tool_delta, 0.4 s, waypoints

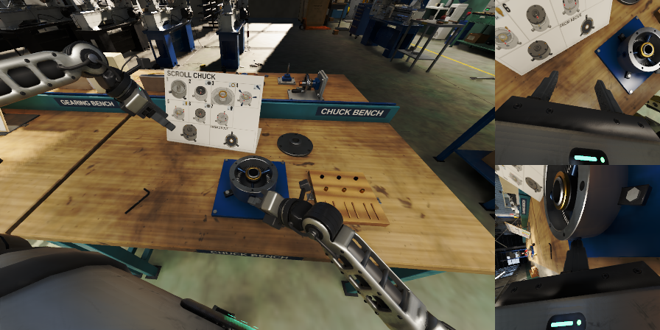R 16 430 255, -63 55 55, 64 76 -3, 0. L -255 285 459, 42 86 28, 56 0 -83, 70. Base. Head 19 47. Camera 494, 0 73 68, 100 0 0

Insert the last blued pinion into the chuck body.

R504500502500500500500 L500500500 B500500500 E500499
